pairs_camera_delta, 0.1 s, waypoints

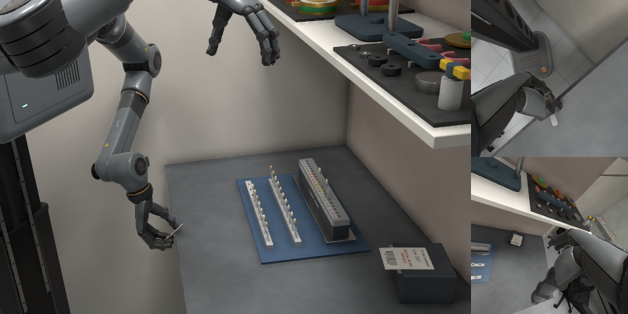R 11 -188 981, 4 90 44, 91 15 -38, 96, tips 17 -13 122, 29 106 123, 6 107 125, -18 107 121. L -162 193 1432, 81 50 31, 58 -75 -31, 12, tips 34 -41 122, 26 -69 125, 6 -70 125, -15 -70 121. Base. Camera 804, -4 -90 -44

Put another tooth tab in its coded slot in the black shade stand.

R: position x=+1 y=+0 z=+0 | L: position x=+0 y=+1 z=+2 rotation rx=+0.2 ry=-0.1 rz=-0.2 grip=+4 thumb thumb_x=+3 thumb_y=+9 thumb_z=+0 index index_x=+0 index_y=-1 index_z=+1 middle middle_x=+0 middle_y=+0 middle_z=+0 ring ring_x=+0 ring_y=+0 ring_z=+0 | base forward=+0 left=+0 turn_left=+0.1
